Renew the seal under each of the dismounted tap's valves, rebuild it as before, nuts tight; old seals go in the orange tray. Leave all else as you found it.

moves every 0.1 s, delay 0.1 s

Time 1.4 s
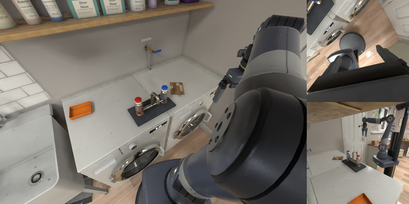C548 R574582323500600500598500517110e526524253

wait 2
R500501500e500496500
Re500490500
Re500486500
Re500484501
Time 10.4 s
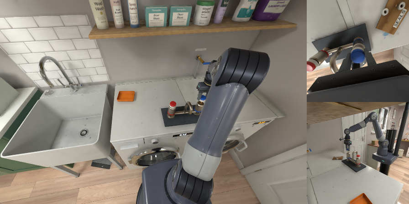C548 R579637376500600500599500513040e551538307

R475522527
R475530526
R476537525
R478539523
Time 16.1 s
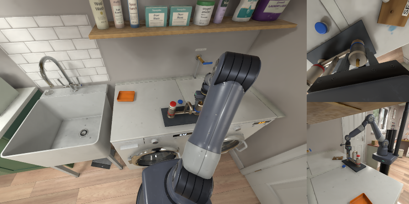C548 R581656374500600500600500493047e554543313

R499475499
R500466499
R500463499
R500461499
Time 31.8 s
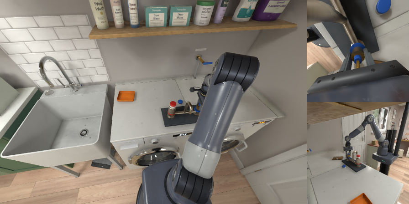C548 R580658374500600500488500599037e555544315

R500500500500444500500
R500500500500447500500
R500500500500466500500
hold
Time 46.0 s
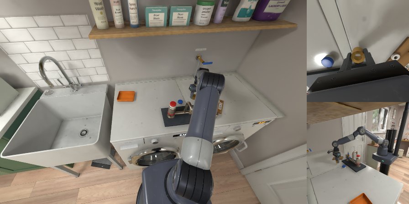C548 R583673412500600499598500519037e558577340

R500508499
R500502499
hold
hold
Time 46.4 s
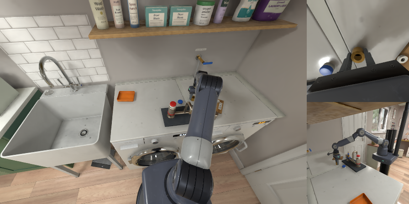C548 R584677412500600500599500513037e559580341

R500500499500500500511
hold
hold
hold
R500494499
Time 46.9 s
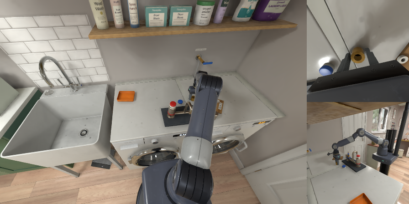C548 R584678412500600500599500513048e559580341

R500484498
R500472494
R499464486
R498461477
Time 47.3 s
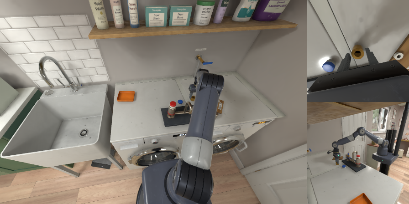C548 R584671412500600500599500513048e558576339

R497461469
R497463464499500500488
R497465461
R497467459
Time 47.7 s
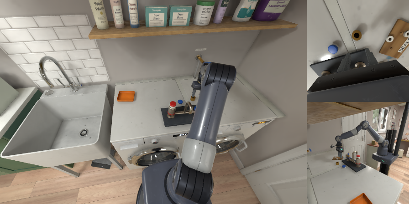C548 R583655400500600500599500513041e556558328

R497469458
R497474459
R497482463
R498490471
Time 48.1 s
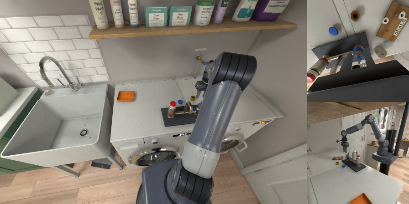C548 R581642382500600500599500513036e553543313

R499498484
R499503494
hold
hold
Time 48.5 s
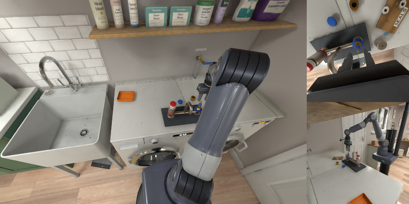C548 R580640374500600500599500513036e551538307

hold
hold
hold
R500509499
R500519499
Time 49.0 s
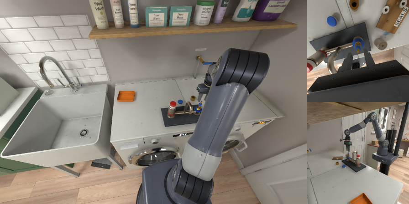C548 R580641374500600500599500513036e551539307

R500524500
R500525500
R500520499
R500513499
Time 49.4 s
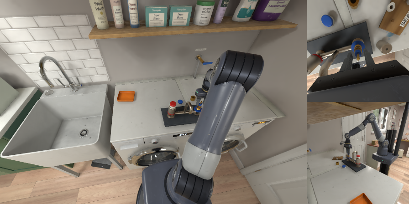C548 R580651374500600499599500513036e553542311

R500505499
hold
hold
R500500499501500500473
hold
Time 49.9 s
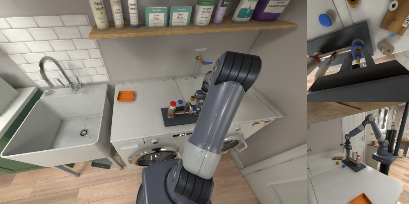C548 R580654374500600500599500513036e554543313

hold
hold
hold
hold
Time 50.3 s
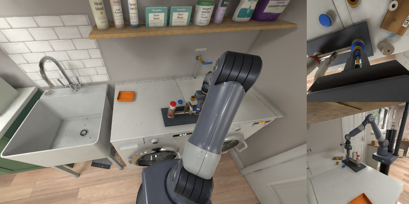C548 R580654374500600500599500513019e554543313

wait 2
R500497500
R500494500
R500491499
R500490499
R500492499
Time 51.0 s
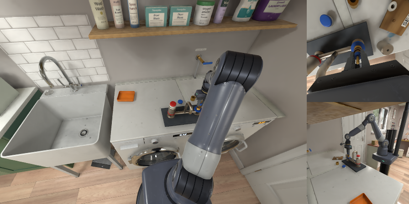C548 R580652374500600500599500513018e553542312

R500494499
R500496500
R500497500
hold
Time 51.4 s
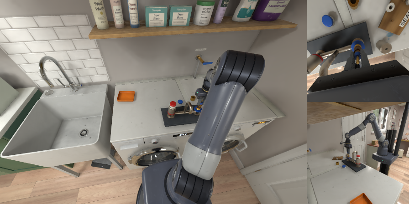C548 R581649374500600500599500513018e553541311

hold
R503498505
R507497512
R514504522
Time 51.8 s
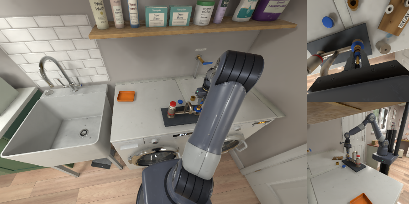C548 R582649376500600500599500513018e553542311

R519514530
R521522534
R521525535
R520528534
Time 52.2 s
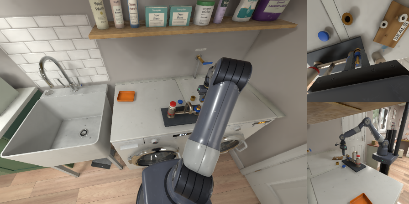C548 R589656389499600500599501513018e558551321

R519530532
R516531527
R513531522
R508526514
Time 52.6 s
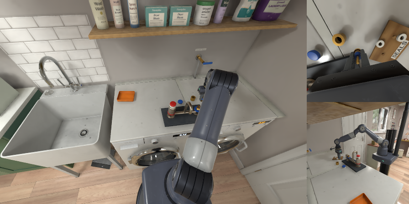C548 R597669402499600500599501513018e565569333

R504518506
R501510501
R500505499
R499502499
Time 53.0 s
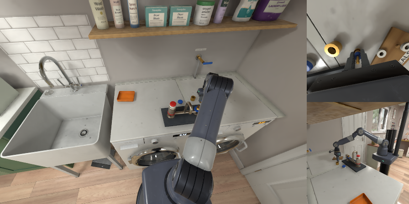C548 R599677405500600500599500513018e567578337

hold
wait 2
R499500499499500500511
hold
hold
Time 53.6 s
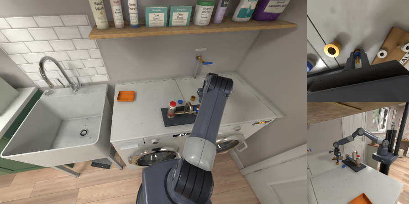C548 R599677405500600500599500513021e567579337

hold
R500493498
R500482498
R500471498501500500500
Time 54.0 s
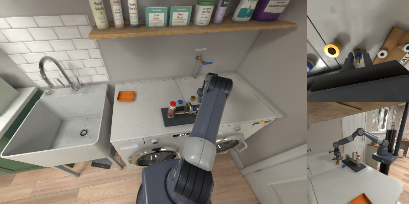C548 R599677405500600499599500513029e567579337

R498465496
R493465489502500500500
R487471478504500500500
R481477468506500501512
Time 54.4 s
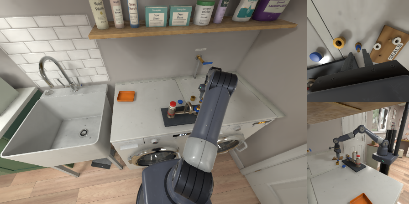C548 R598663403500600501599500513029e565569332

R478482462507500501500
R477484460507500501500
R477484460507500501500
R478487464506500501500
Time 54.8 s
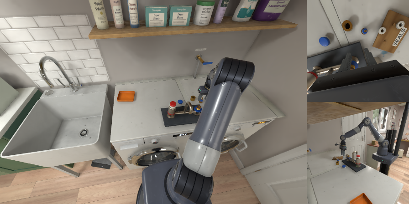C548 R589655388499599512599499513041e559549318

R481493469505500501500
R487499478503500501500
R494503489
R498504496500499501500
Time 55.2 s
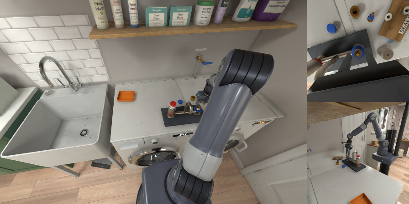C548 R581651375498598520599499512041e554539306

hold
R500500500500500500500
R500499500
hold
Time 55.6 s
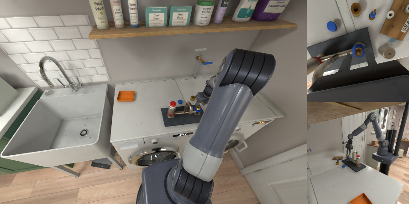C548 R580652375497598520599500513041e554539306

hold
hold
R500507499
R500513499
R500512499
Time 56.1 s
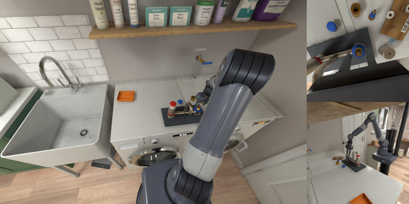C548 R580653375498598520599500513041e554539307

R500506500
R500502499
hold
hold
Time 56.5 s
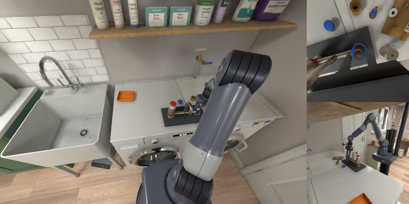C548 R580657374498598520599500513041e555540308

R500499500500500500472
hold
hold
R500500499
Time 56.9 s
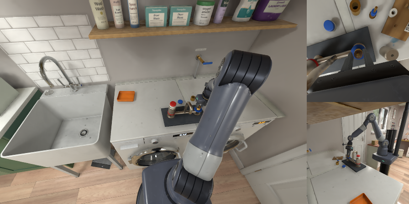C548 R580657375498598520599500513027e555540309

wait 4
R500497499
R500494499
R500491499
R500487499
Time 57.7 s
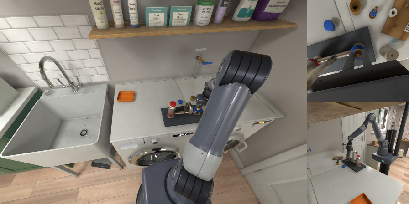C548 R580657374498598520599500513024e555540308

R500483499
R500482499
R500482500
R500484499
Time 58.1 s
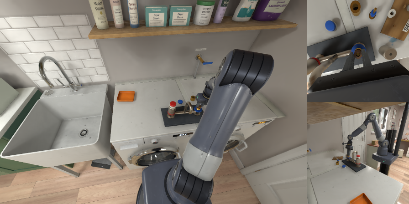C548 R580654374497598519599500513024e554539306

R499492498
R500496499
hold
hold
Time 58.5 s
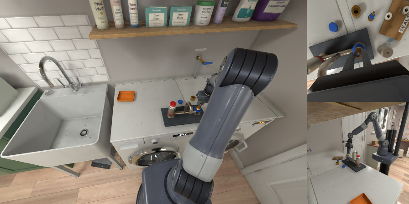C548 R580649375498598520599500513024e553537304

hold
hold
R488498502
R474497506
R460498510500499500500
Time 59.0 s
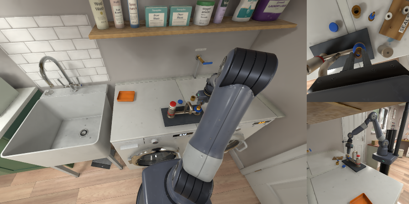C548 R579649375497598520599500513024e552537304

R451500513
R446500514501499500500
R446500514
R446501514500499501500
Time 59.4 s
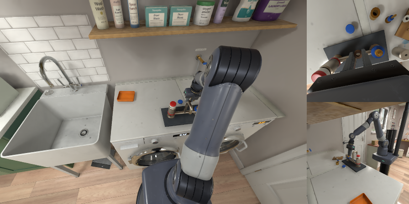C548 R559648381498598520599499514024e543536306

R446501514500498501500
R446501514
R447500514
R447501514501499501500
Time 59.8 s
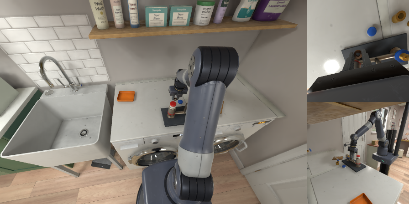C548 R535649387497598520599500516024e534538310

R447502514
R447504513500499501500
R447506514500499500500
R448509514500498500500
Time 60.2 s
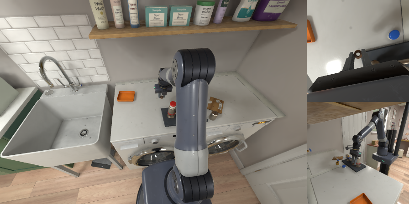C548 R512650394496598520599500517024e524541315

R448511513
R449512513501499501500
R449514513501499501500
R449514513
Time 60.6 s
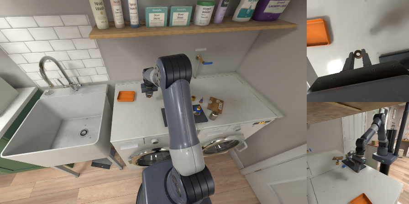C548 R489655400496598520598500519024e512549321

R449514513501499500500
R449514514
R449515513501499501500
R449514513500498501500
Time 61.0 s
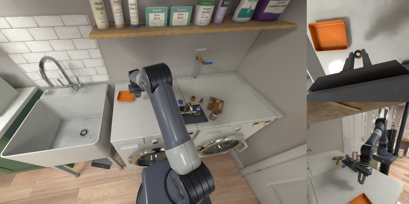C548 R467662406496598521598499520024e500561328

R450514513
R451515513501499501500
R454516512
R468517508
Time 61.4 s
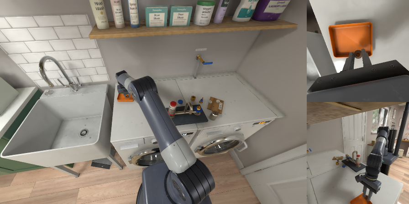C548 R444669412495598521598500522024e488580333

R484517504
R495512502
R499507501
R501503500
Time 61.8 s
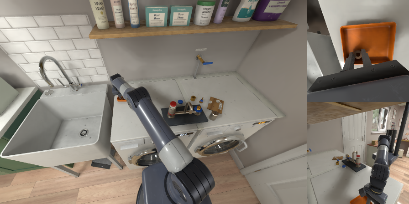C548 R435676415495598521597500522024e483594335

hold
hold
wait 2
R502499499
hold
